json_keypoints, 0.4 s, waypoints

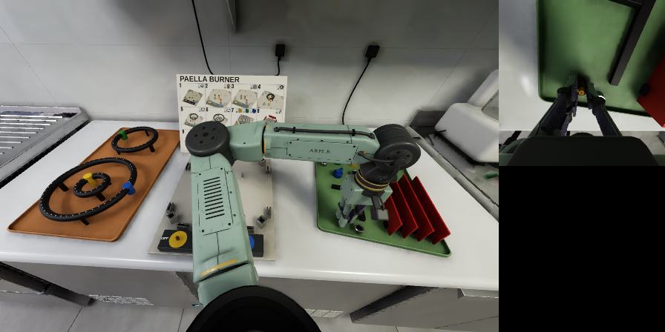R 533 -254 28, -1 -1 -100, 0 -100 1, 14. Base. Head 3 43. Camera 239 4 488, 73 4 -68, 5 -100 0
{"arm": {"points": [533.6, -252.9, 148.3, 532.9, -236.8, 28.2, 533.0, -270.3, 28.4]}, "base": [0.0, 0.0, 0.000], "head": [0.052, 0.750]}

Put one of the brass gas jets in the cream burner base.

{"arm": {"points": [534.5, -247.6, 185.0, 533.6, -238.2, 64.9, 534.2, -258.6, 65.1]}, "head": [0.055, 0.749]}
